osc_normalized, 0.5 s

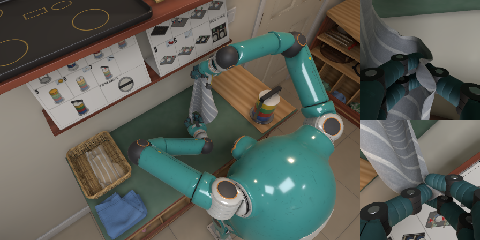R 467 12 449, 57 -1 -82, 49 81 33, 0, tips 0 5 142, 12 14 143, -12 9 148. L 473 45 165, 87 -32 -37, 34 94 0, 0, tips 0 6 146, 12 -4 148, -12 -1 145. Base. Camera -76 447 1148, 48 -29 -83, -55 -83 -3

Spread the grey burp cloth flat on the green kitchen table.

[0.000, 0.000, 0.000, 0.000, 0.000, 0.000, 1.00, 0.000, 0.000, 0.000, 0.000, 0.000, 0.000, 0.000, 0.000, 0.000, 0.002, 0.004, -0.001, 0.000, 0.000, 0.000, 1.00, 0.000, 0.000, 0.000, 0.000, 0.000, 0.000, 0.000, 0.000, 0.000, 0.000, 0.000, 0.000]
